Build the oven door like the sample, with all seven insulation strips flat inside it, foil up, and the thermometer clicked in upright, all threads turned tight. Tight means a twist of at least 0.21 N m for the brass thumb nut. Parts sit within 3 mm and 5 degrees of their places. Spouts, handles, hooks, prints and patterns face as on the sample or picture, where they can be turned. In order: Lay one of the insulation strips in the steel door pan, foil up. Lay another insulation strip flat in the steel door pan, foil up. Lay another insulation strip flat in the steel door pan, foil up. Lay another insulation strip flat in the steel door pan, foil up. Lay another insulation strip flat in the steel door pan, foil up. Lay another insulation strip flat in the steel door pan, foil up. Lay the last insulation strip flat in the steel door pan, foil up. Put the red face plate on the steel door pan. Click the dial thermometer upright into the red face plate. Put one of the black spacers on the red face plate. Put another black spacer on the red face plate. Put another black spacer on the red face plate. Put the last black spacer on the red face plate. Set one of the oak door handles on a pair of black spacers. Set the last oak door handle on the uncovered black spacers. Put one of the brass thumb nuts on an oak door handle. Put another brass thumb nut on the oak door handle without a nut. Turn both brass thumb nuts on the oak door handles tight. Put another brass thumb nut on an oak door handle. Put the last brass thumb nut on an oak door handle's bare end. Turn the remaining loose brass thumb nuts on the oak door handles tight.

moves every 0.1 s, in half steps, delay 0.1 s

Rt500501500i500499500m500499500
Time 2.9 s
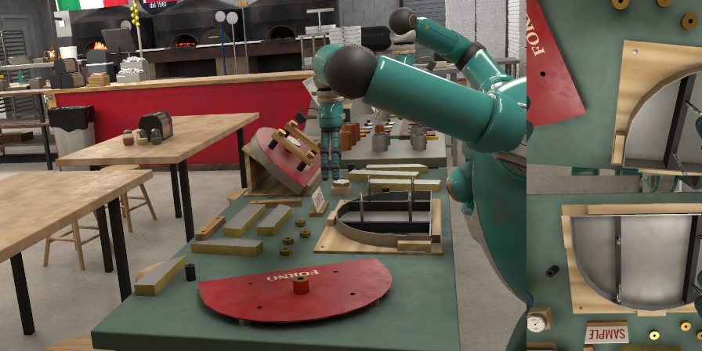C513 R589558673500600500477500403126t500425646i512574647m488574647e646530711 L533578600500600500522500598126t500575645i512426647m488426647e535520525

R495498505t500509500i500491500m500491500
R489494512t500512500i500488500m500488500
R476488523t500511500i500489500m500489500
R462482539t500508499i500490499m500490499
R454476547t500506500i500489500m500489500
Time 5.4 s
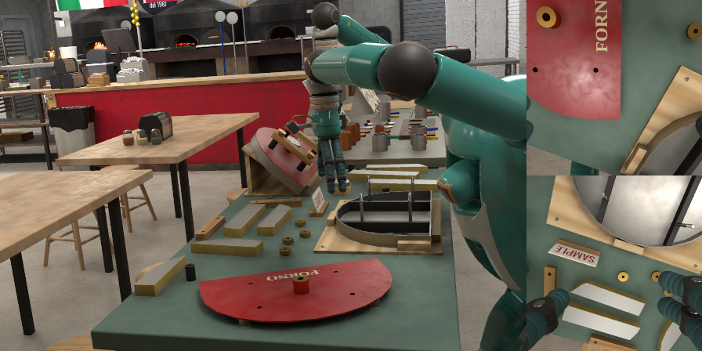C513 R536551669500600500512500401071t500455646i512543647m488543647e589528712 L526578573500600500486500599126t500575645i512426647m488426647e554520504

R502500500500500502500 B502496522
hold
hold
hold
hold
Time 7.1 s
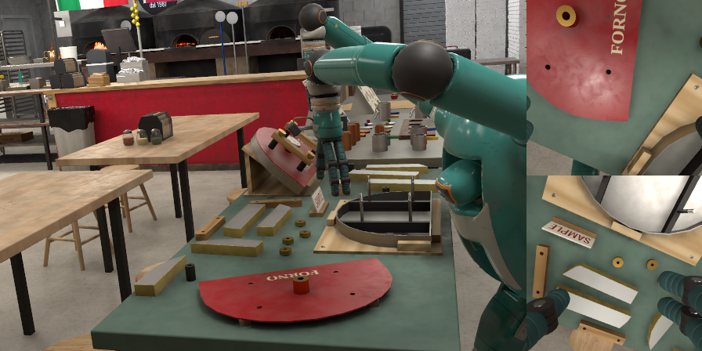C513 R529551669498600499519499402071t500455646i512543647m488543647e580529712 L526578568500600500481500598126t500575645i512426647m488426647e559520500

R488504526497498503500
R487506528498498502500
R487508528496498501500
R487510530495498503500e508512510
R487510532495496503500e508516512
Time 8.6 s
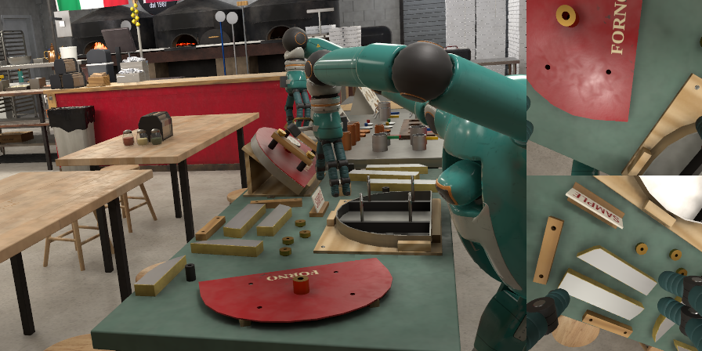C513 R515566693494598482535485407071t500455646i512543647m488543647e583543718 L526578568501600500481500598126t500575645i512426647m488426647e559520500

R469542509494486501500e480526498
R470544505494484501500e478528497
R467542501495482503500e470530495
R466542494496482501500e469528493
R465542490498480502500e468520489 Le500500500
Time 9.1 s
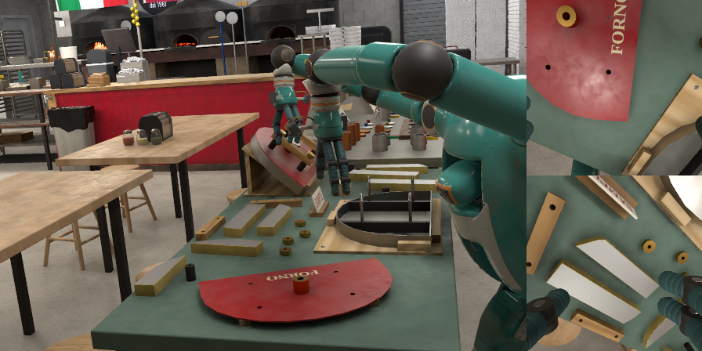C513 R507576695496597476547481414071t500455646i512543647m488543647e578549717 L526578568500600500481500598126t500575645i512426647m488426647e559519500

R464540486498478502500e468514489
R465538484500478502500e465512484
R463526481501478504500e465504484
R464530477502478502500e463506481
R465530476502478500500e460508479
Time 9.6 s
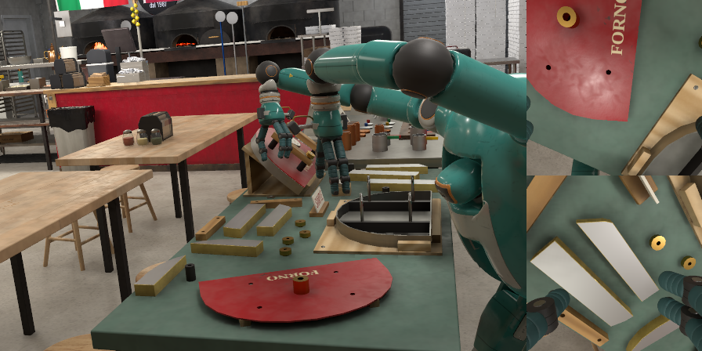C513 R498586691499597474563480425071t500455646i512543647m488543647e568553713 L526578568500600500481500598126t500575645i512426647m488426647e559519500

R465514476503478503500e466494478
R468518476505478503500e468494478
R468512478507478504500e466490476
R470512479507478504500e466490476
R470504481507478504500e472486477
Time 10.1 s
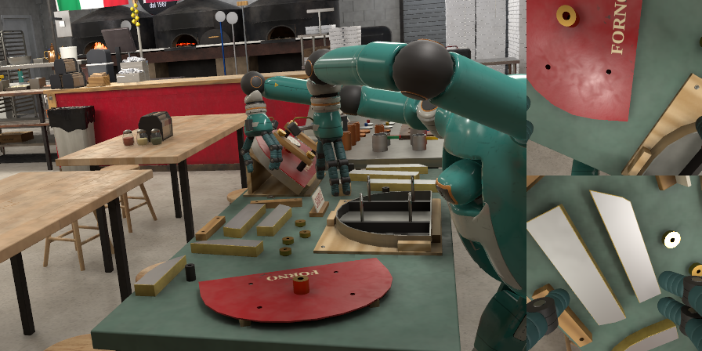C513 R488592684504598479579484441071t500455646i512543647m488543647e557552706 L526578568501600500481500598126t500575645i512426647m488426647e559519500

R473504482509480504500e472486477
R475498482509482504500e474484478
R474490486509482506500e482478481
R478500489510484502500e480482479
R479490491509486504500e482480481
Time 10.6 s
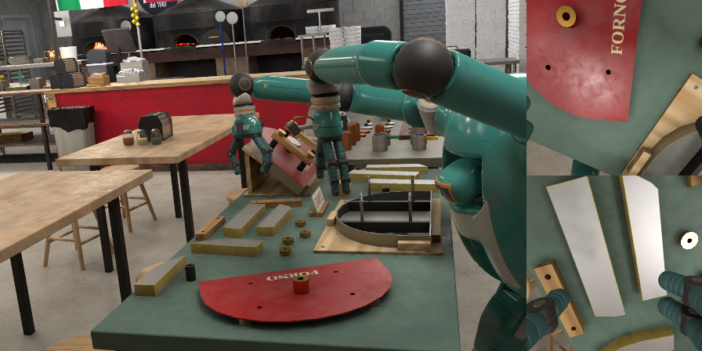C513 R481593680504599487589491456071t500455646i512543647m488543647e550548700 L526579568501600500481500598126t500575645i512426647m488426647e559520500

R481484494509486504500e488480483
R485494495510488502500e489490485
R485488495507488504500e491486488
R486490497505490503500e491482488
R488488499505492503500
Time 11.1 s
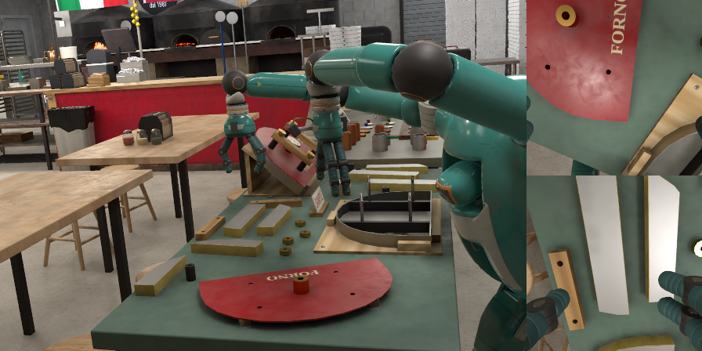C513 R476590678502600495594497466071t500455646i512543647m488543647e547544696 L526579568501600500481500598126t500575645i512426647m488426647e559520500

R492492498506494501500
R494496499506496501500
R494494499504496501500e501492496
Re497490495
hold
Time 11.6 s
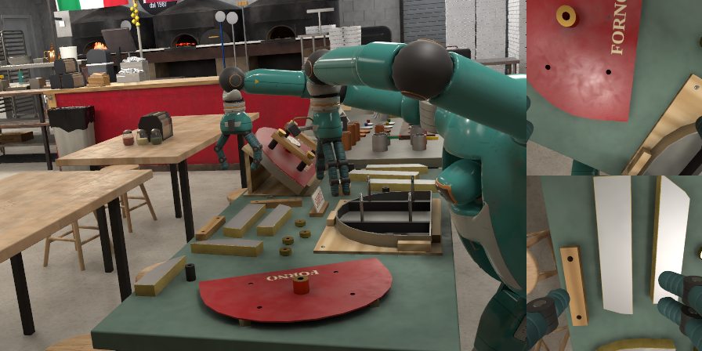C513 R474588678500600500596500471071t500455646i512543647m488543647e546541694 L526578568501600500481500598126t500575645i512426647m488426647e559519500

R500498500
hold
hold
R500508500
R502518500
R502534500
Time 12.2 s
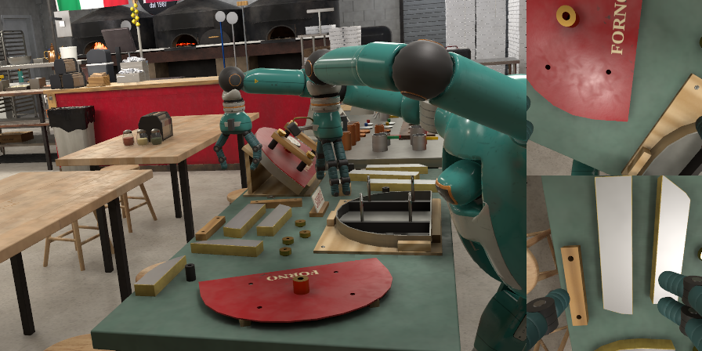C513 R474589678500600500596500471071t500455646i512543647m488543647e546541694 L526578568500600500481500598126t500575645i512426647m488426647e559519500

R502544500
R502538500
R502524500
R500510500500502502500
R500504500
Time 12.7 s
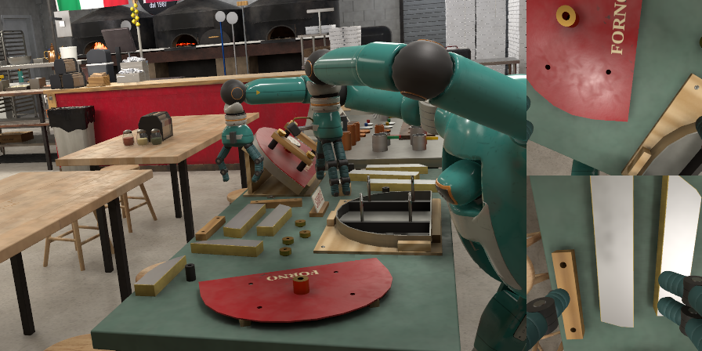C513 R474597678500600500596500471071t500455646i512543647m488543647e546544695 L526578568501600500481500598126t500575645i512426647m488426647e559519500

R500500500500500500500
hold
R500502500
R500508500
R500520500
R500538500
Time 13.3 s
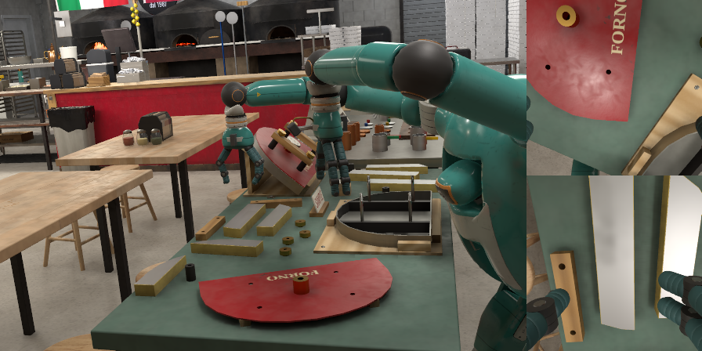C513 R474598678500600500596500471071t500455646i512543647m488543647e547545696 L526578568500600500481500598126t500575645i512426647m488426647e559519500

R502556502
R502572502
R502578502
R500572500
R500558500
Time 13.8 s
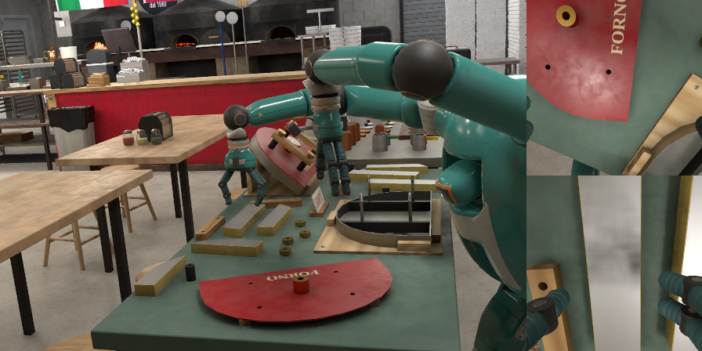C513 R474616679500600500596500471071t500455646i512543647m488543647e547550697 L526578568500600500481500598126t500575645i512426647m488426647e559519500

R500540500
R500524500
hold
R500504500
R500500500
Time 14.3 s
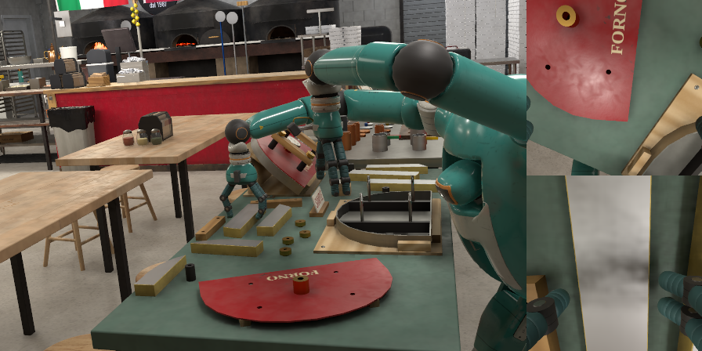C513 R474624679500600500596500470071t500455646i512543647m488543647e546554696 L526578568500600500481500598126t500575645i512426647m488426647e559519500

hold
Rt500503500i500496500m500496500 Lt500496500i500504500m500504500
Rt500504500i500495500m500495500 Lt500488500i500512500m500512500
Rt500504500 Lt500488500i500512500m500512500
Rt500504500i500495500m500495500 Lt500490500i500511500m500511500
Rt500505500i500495500m500495500 Lt500493500i500511500m500511500
Rt500505500i500495500m500495500 Lt500494500i500511500m500511500
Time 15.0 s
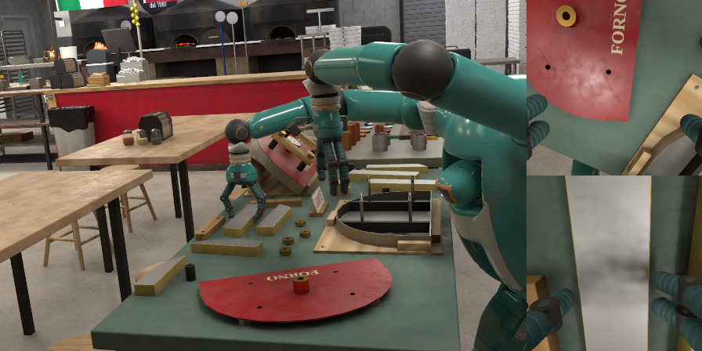C513 R474624679500600500596500471058t500461646i512536647m488536647e546554696 L526578568500600500481500598101t500560646i512442647m488442647e559519500

Rt500505500i500495500m500495500 Lt500495500i500511500m500511500
Rt500505500i500495500m500495500 Lt500494500i500511500m500511500
Rt500501500i500499500m500499500 Lt500493500i500511500m500511500
Rt500505499i500496499m500497499 Lt500492500i500504500m500504500
Rt500510497i500493498m500493498 Lt500491500i500505500m500505500
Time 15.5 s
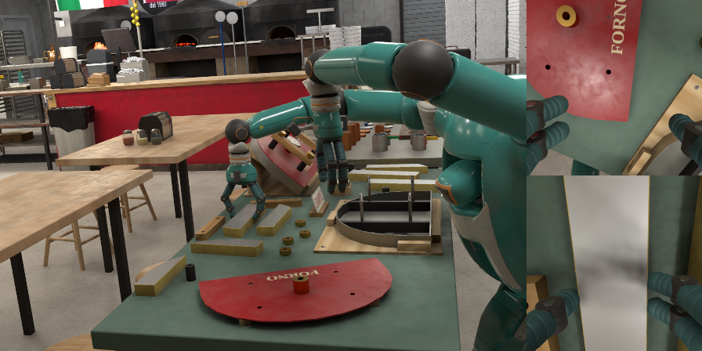C513 R474624679500600500596500471053t500464646i512534647m488534647e546554696 L526578568500600500481500598078t500552646i512457647m488457647e559519500

Rt500514497i500490498m500490498 Lt500491500
Lt500502500i500502500m500502500
Ri500490498m500490498 Lt500498499i500505499m500505499
Lt500496500i500501500m500501500
Lt500496500
R500498500 Lt500499500i500499500m500499500
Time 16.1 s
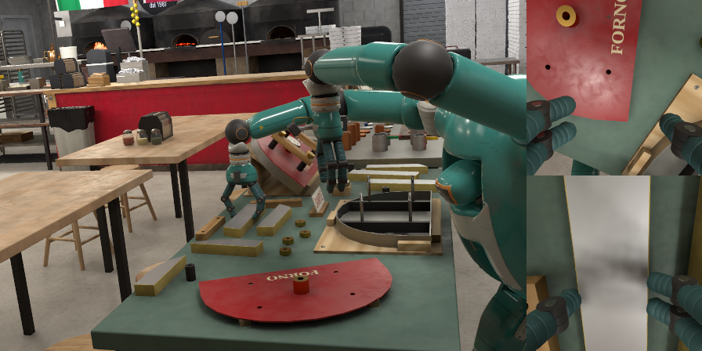C513 R474624679500600500596500470050t500465645i512533646m488533646e546554696 L526578568500600500481500598065t500544646i512462646m488462646e559519500

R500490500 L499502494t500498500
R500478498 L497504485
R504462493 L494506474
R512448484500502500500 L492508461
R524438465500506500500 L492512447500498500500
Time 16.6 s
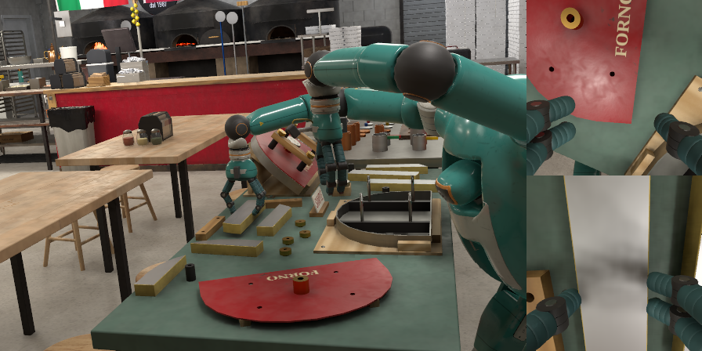C513 R475619678500600500596500471050t500465645i512533646m488533646e546552697 L526579565500600500481500598063t500541646i512461647m488461647e560520498

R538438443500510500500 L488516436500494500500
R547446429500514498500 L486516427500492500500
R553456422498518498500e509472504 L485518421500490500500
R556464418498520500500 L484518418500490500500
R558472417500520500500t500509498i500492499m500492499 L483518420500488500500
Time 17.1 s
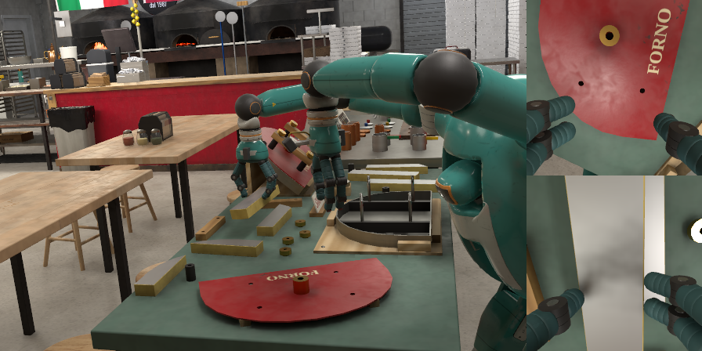C513 R485604662500600500592501461038t500472644i512528645m488528645e550545699 L522583547500600500475500597063t500541646i512461647m488461647e565524485

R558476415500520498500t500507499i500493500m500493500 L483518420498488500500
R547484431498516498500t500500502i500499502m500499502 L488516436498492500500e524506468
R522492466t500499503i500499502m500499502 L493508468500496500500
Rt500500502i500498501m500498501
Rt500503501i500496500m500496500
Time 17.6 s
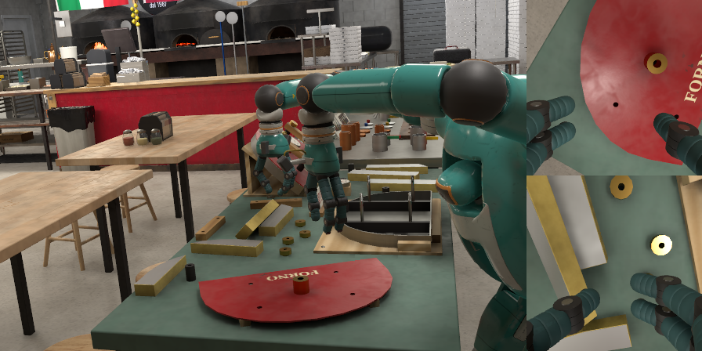C513 R497599644500600500585501448025t500479644i512521646m488521646e549542698 L519587530501600500468500595063t500541646i512461647m488461647e571527475

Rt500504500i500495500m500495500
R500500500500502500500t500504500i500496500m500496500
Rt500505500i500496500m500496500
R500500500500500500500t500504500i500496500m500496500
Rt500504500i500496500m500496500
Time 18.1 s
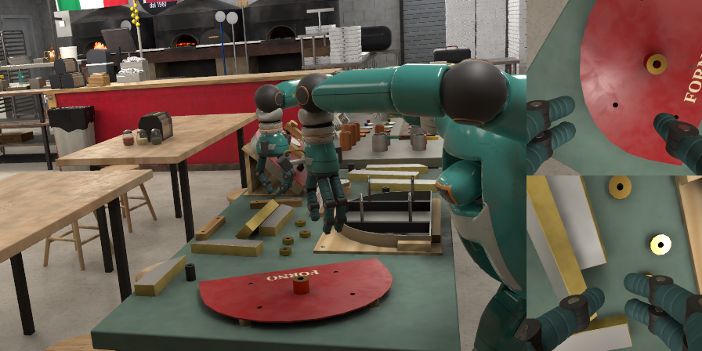C513 R497599644500600500585500447014t500484645i512515646m488515646e549542698 L519587530501600500467500595063t500541646i512461647m488461647e571527475

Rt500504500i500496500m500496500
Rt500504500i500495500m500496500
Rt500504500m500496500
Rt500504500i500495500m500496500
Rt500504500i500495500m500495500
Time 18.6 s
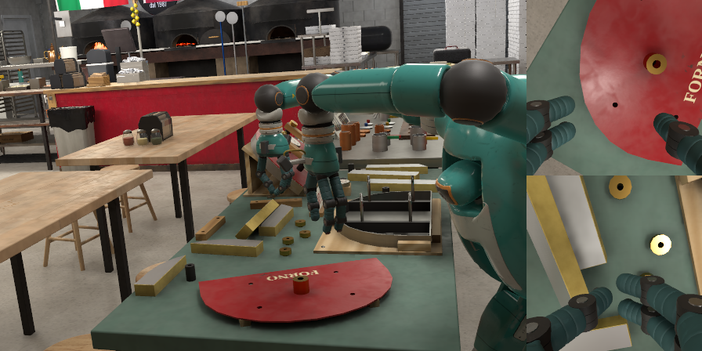C513 R497599644500600500585500447001t500491645i512509646m488509646e549542698 L519587530501600500467500595063t500541646i512461647m488461647e571527475

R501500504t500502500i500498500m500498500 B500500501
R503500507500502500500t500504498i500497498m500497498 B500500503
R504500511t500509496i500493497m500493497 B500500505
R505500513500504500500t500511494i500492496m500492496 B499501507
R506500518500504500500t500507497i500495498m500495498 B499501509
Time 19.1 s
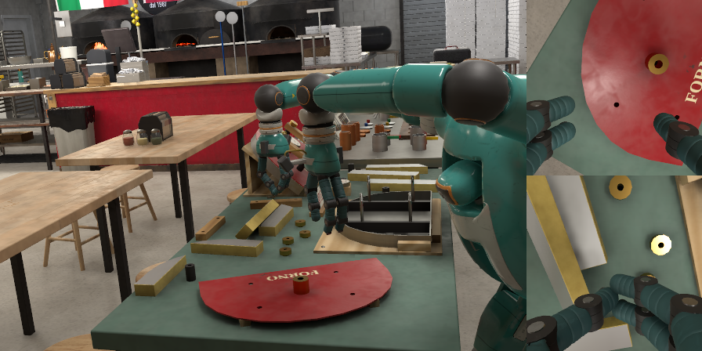C513 R497599645500600500585500447000t500496644i512504645m488504645e549542698 L519587529501600500466500594063t500541646i512461647m488461647e572527474

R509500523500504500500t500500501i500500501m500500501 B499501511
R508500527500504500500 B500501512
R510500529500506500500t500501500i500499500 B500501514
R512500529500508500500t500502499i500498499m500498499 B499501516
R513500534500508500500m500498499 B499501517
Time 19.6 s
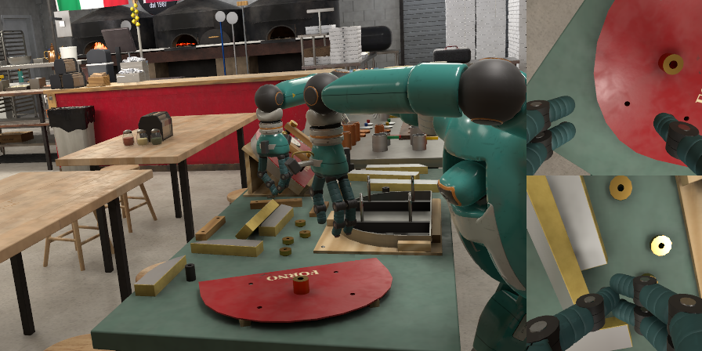C513 R497599645500600500585500447000t500495645i512505647m488505646e549541698 L522587524501600500463500593063t500541646i512461647m488461647e577527472

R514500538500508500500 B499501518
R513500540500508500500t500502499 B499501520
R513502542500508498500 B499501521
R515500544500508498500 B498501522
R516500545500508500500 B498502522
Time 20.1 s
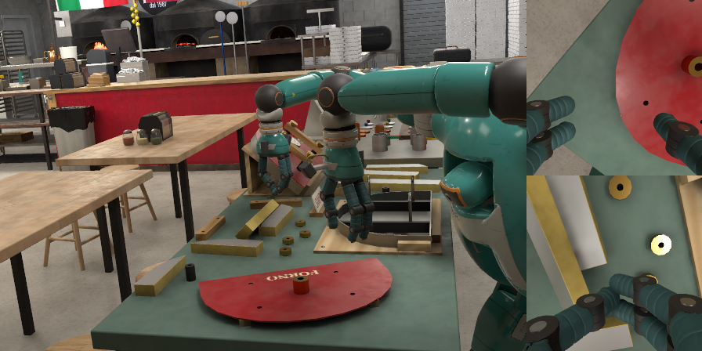C513 R497599645500600500584500447000t500496645i512504646m488505646e550539697 L528587516500600500456500590063t500541646i512461647m488461647e586527468

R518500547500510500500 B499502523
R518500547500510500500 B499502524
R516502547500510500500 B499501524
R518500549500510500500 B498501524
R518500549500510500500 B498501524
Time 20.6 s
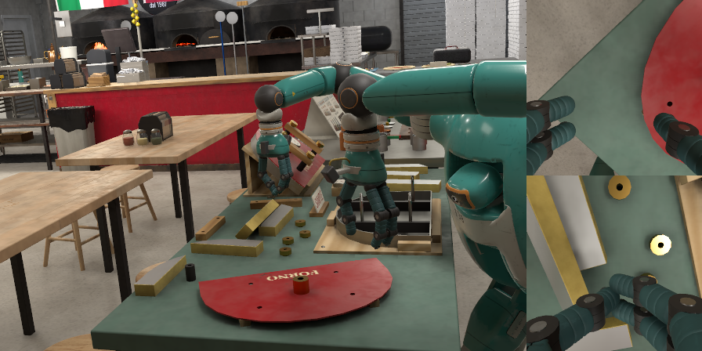C513 R497599644500600500585500447000t500496645i512504646m488505646e551536696 L535587506500600500448500586063t500541646i512461647m488461647e598527463

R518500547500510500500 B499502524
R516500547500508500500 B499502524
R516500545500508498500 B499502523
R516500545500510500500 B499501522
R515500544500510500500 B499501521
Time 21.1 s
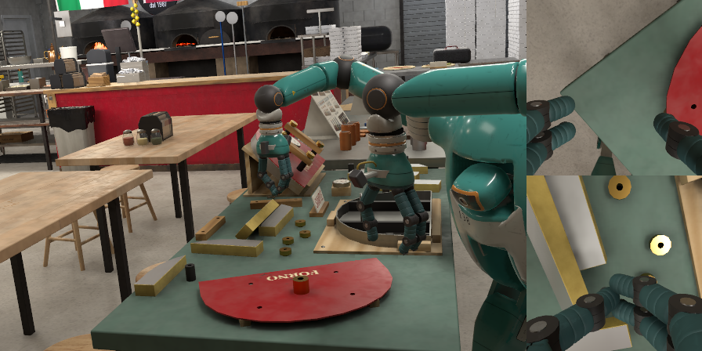C513 R497599644500600500585500447000t500496645i512504646m488505646e553531693 L545587495500600501440500580063t500541646i512461647m488461647e612527459

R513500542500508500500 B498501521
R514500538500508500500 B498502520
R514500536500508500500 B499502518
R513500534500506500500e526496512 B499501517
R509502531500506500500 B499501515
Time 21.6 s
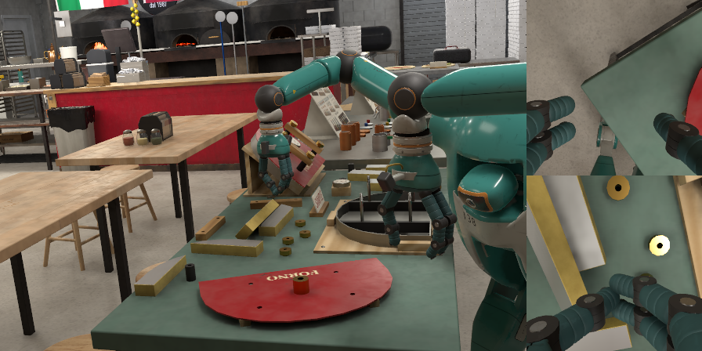C513 R497599644500600500584500446000t500496645i512504646m488505646e555528690 L552587489500600501435500576063t500541646i512461647m488461647e621527457

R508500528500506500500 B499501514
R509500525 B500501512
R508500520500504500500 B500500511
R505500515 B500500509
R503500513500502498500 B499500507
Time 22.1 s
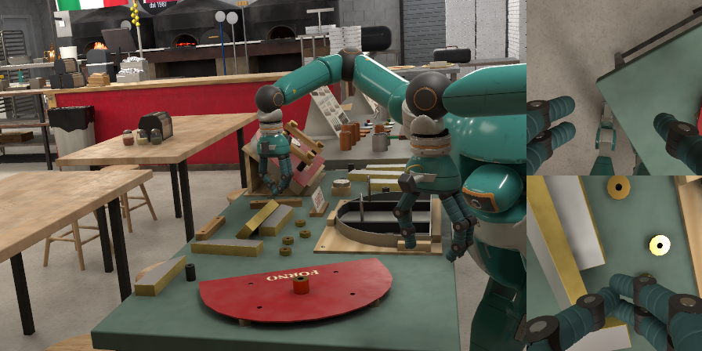C513 R497599644499600500585501447000t500496645i512504646m488505646e556526689 L558587485500600501431500572063t500541646i512461647m488461647e628527457

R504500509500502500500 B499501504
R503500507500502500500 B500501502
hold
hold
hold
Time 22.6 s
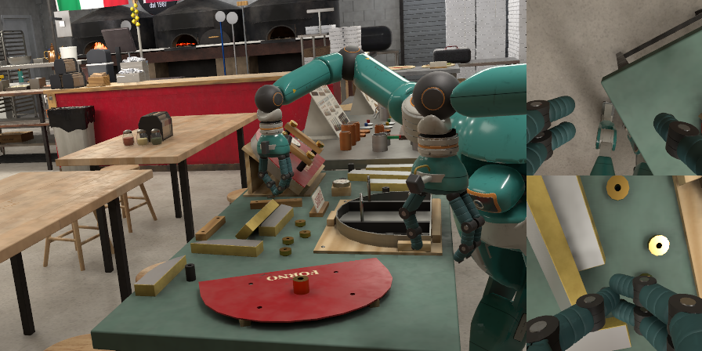C513 R497599644500600500585500447000t500496645i512504646m488505646e556526688 L559587483500600501430500571063t500541646i512461647m488461647e630527456

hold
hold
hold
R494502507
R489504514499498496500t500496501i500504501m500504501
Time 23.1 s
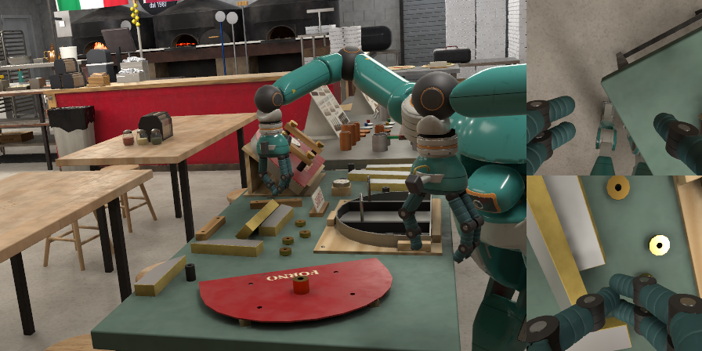C513 R497599644500600500585500447000t500496645i512504646m488505646e556526688 L559587483500600500430500571063t500541646i512461647m488461647e630527456

R481508522495494487500t500480502i500519502m500519502
R471510528491490477500t500468501i500528501m500527501
R463512537487486468500t500468500i500531500m500531500
R460514542485484460500i500522499m500522499
R460514542483484459500t500490499
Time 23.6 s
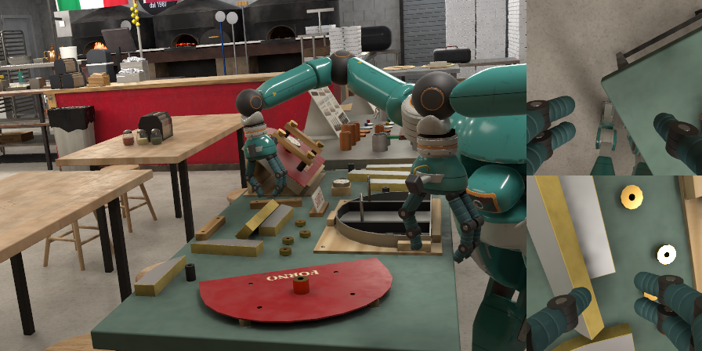C513 R490601652520598493587478455052t500464646i512533648m488533648e544531682 L559587483500600500430500571063t500541646i512461647m488461647e630527456

R461514538482484463500
R465512537485486468500
R468510534485488474500
R475508527490492481500
R481506520496496491500
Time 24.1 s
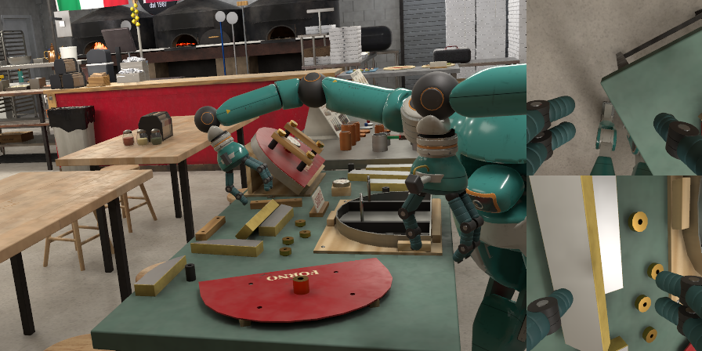C513 R482604661551584482579446473066t500458646i512541647m488541647e525545668 L559587483500600500430500571063t500541646i512461647m488461647e630527456

R489504512
R497502505
hold
hold
hold
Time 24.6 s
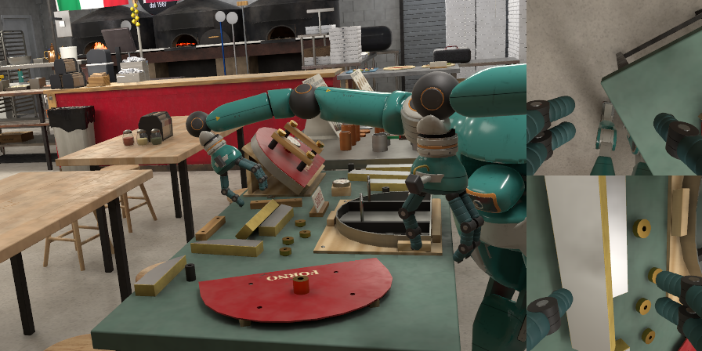C513 R481605663554582482578443474066t500458646i512541647m488541647e523547665 L559587483500600500430500571063t500541646i512461647m488461647e630527456

R498510500
R498524500
R500542502
R500556502
R500558500
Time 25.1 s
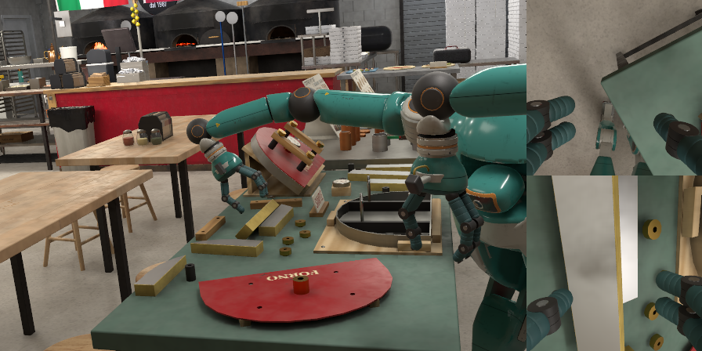C513 R480613663553583482578444474066t500458646i512541647m488541647e522551664 L559587483500600500430500571063t500541646i512461647m488461647e630527456

R502552498500502500500
R507538497
R509522498500500500500
R507508497
hold
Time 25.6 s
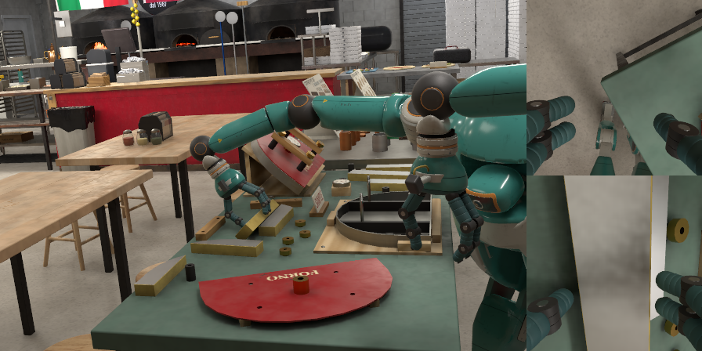C513 R481622663553583482578444473065t500459646i512541647m488541647e522553665 L559587483500600500430500571063t500541646i512461647m488461647e630527456

hold
hold
R502504498499500496500
R504506499497500493500t500498500
hold
R502506498
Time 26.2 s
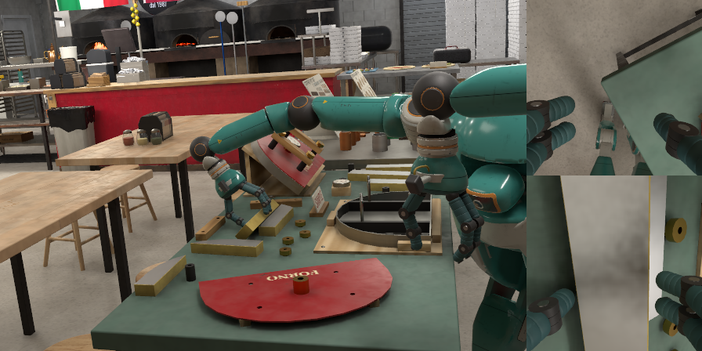C513 R482622663555581481577442474064t500460645i512541647m488541647e521555664 L559587483500600500430500571063t500541646i512461647m488461647e630527456

hold
Rt500496501
Rt500503501i500496500m500496500
Rt500504501i500495500m500495500
Rt500505500m500495500
Rt500505500i500495500m500495500
R502502498t500499500i500495500m500495500
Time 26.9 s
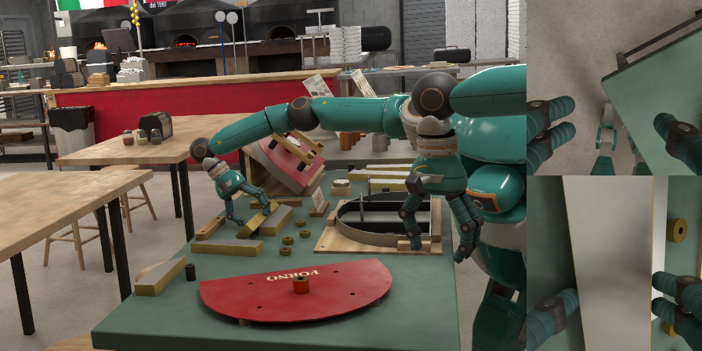C513 R482622663555581481577442474055t500464646i512537647m488537647e521555664 L559587483500600500430500571063t500541646i512461647m488461647e630527456

Rt500501500i500499500m500499500
Rt500506499i500496499m500496499
Rt500511498i500493499m500493499
Rt500513497i500491498m500490498
hold
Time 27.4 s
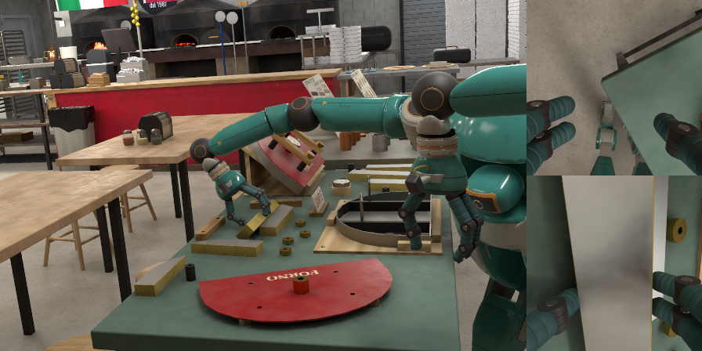C513 R482623662556581481577441474052t500466645i512536647m488536647e521555664 L559587483500600500430500571063t500541646i512461647m488461647e630527456

Rt500512497i500489498m500489498
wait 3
R500498500
R500490500 L501500496
R500478500 L502502490
R500458500 L506504481
R503438497 L508506473
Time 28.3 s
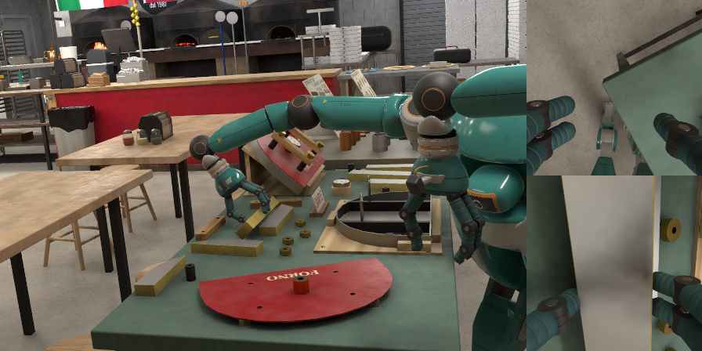C513 R482619662556581481577441474051t500467645i512535647m488535647e521554664 L560587482500600500430500571063t500541646i512461647m488461647e630527456

R512426476 L510506463
R525424454 L513508454500498500500
R538436431502500502500 L515508444500496500500
R546452414505502507500 L516510438500494500500
R550466407506504512500 L517512434500492500500
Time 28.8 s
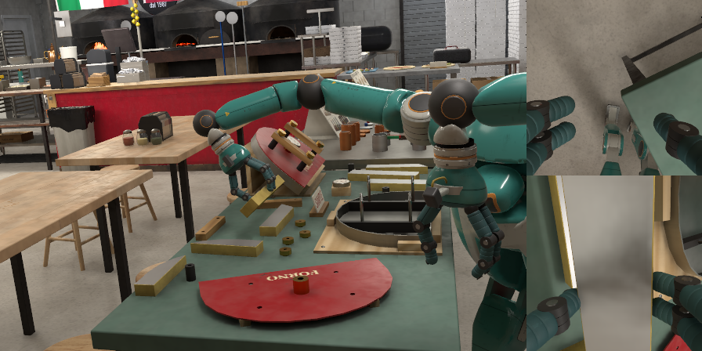C513 R488602651554582482578443473051t500467645i512535647m488535647e528542671 L563589470500600501429500570063t500541646i512461647m488461647e636529453

R553474403505504513500 L517510434500492500500
R553480403507504514500 L517510434500494500500
R551482403507504516500 L517510434498494500500
R551486403507504516500 L517512432498494500500e520504492
R553488401507504516500 L517512432500494500500e520504494
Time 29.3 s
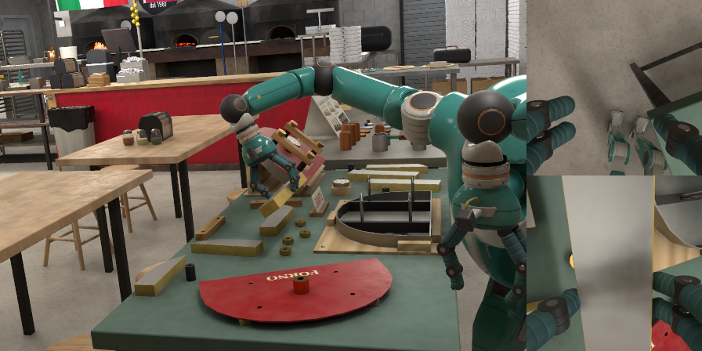C513 R503595623539591488585459466051t500467645i512535647m488535647e537533677 L568592450501600501424500565063t500541646i512461647m488461647e644532450

R553490401507504516500 L517510434500494502500e516508493
R553492401505504515500 L517512434500492500500e513510495
R553492403505504515500 L517510434500492500500e509508496
R552494405507504516500e457506453 L517510434500494500500e505508497
R553496403507504516500e450504439 L517512434500494500500
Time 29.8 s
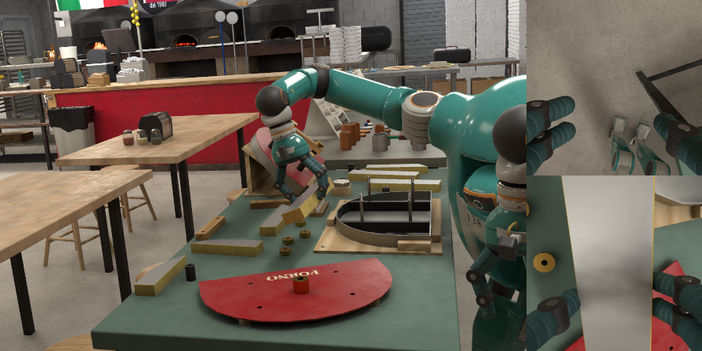C513 R516594599526596492588473462051t500467645i512535647m488535647e532535673 L572595434500600501420499560063t500541646i512461647m488461647e646534449

R553494403507504516500 L517510436498494500500
R552498405507506514500 L515512444498494500500
R550496405507506516500 L511508451
R550498405507504516500 L511508461
R553498403506504518500 L509506469
